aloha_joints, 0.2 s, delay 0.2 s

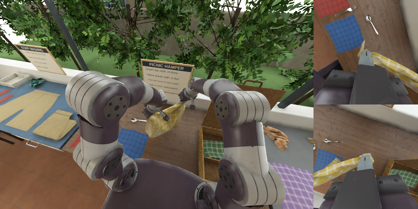R joints -17 18 24 80 9 37 -19, 545 -22 357, 32 19 -93, 49 -87 -1, 3. L joints -19 1 12 124 -33 42 101, 376 169 355, 20 32 -93, 85 -53 0, 2. Torso joints 808. Base. Head 15 48. Camera 19 21 882, 64 17 -74, 26 -97 0
[-0.328, 0.026, 0.205, 2.161, -0.579, 0.741, 1.771, 0.02, -0.293, 0.312, 0.423, 1.388, 0.149, 0.646, -0.324, 0.03, 0.808, 0.000, 0.000, 0.000, 0.262, 0.839]

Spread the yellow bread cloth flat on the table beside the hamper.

[-0.328, 0.026, 0.204, 2.160, -0.577, 0.742, 1.769, 0.00, -0.292, 0.309, 0.424, 1.391, 0.151, 0.644, -0.328, 0.06, 0.808, 0.000, 0.000, 0.000, 0.261, 0.839]
